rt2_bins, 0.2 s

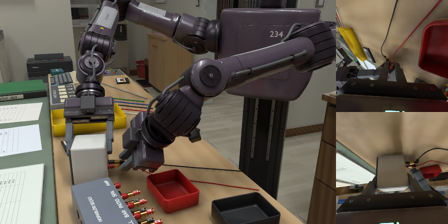R 612 -291 64, 60 38 -71, -53 85 0, 75. L 592 -212 43, -21 -68 -70, 67 42 -61, 18. Camera 1117 129 368, -86 -39 -32, -41 91 0

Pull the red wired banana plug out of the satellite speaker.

0 128 128 128 128 128 128 116 126 122 123 129 127 129 213
